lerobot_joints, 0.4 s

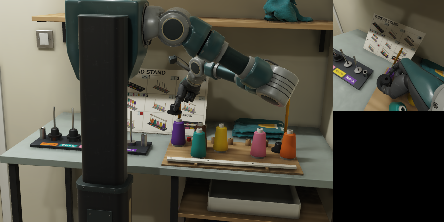R joints 4 63 -25 134 43 -55 54, 403 -136 192, -5 37 -93, 99 12 -1, 17, tips 16 23 125, 15 66 125, 7 45 63, -10 43 56, -22 41 51. Torso joints 833. Base. Camera -1193 -333 602, 96 14 -26, 15 -99 2
{"j1.pos": 3.9, "j2.pos": 62.7, "j3.pos": -25.2, "j4.pos": 133.9, "j5.pos": 43.5, "j6.pos": -55.0, "j7.pos": 53.7, "grip.pos": 18, "thumb_x.pos": 15.6, "thumb_y.pos": 23.0, "thumb_z.pos": 124.5, "index_x.pos": 15.3, "index_y.pos": 65.8, "index_z.pos": 125.3, "middle_x.pos": 6.7, "middle_y.pos": 44.8, "middle_z.pos": 62.8, "ring_x.pos": -10.0, "ring_y.pos": 43.2, "ring_z.pos": 55.5, "little_x.pos": -21.8, "little_y.pos": 41.4, "little_z.pos": 50.8, "t1.pos": 832.5, "forward.pos": 0.0, "left.pos": 0.0, "turn_left.pos": 0.0}

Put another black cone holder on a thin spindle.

{"j1.pos": 21.0, "j2.pos": 50.7, "j3.pos": -36.8, "j4.pos": 127.9, "j5.pos": 53.7, "j6.pos": -61.9, "j7.pos": 35.8, "grip.pos": 2, "thumb_x.pos": 16.8, "thumb_y.pos": 34.9, "thumb_z.pos": 122.3, "index_x.pos": 16.2, "index_y.pos": 54.1, "index_z.pos": 122.3, "middle_x.pos": 6.7, "middle_y.pos": 44.9, "middle_z.pos": 62.8, "ring_x.pos": -10.2, "ring_y.pos": 43.5, "ring_z.pos": 55.3, "little_x.pos": -21.4, "little_y.pos": 41.4, "little_z.pos": 50.8, "t1.pos": 832.5, "forward.pos": 0.1, "left.pos": 0.1, "turn_left.pos": 0.0}
